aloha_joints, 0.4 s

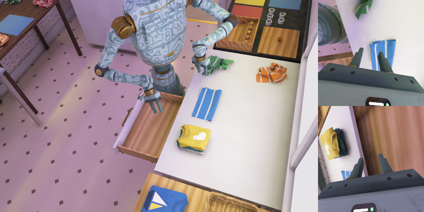R joints -12 41 -31 121 151 71 96, 351 -268 859, 63 -7 -77, -70 -47 -53, 44. L joints 60 33 -89 121 89 -113 49, 331 114 942, 10 6 -99, 96 25 11, 44. Torso joints 438. Base. Camera 1321 -726 2279, -55 27 -79, 56 82 -11
[1.052, 0.578, -1.556, 2.105, 1.551, -1.978, 0.860, 0.40, -0.206, 0.712, -0.541, 2.104, 2.637, 1.238, 1.683, 0.40, 0.438, 0.000, 0.000, 0.000]

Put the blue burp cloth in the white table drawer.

[1.008, 0.549, -1.545, 2.018, 1.482, -1.921, 0.889, 0.40, 0.142, 0.593, -0.657, 2.008, 2.792, 1.566, 1.390, 0.40, 0.438, 0.000, 0.000, -0.001]
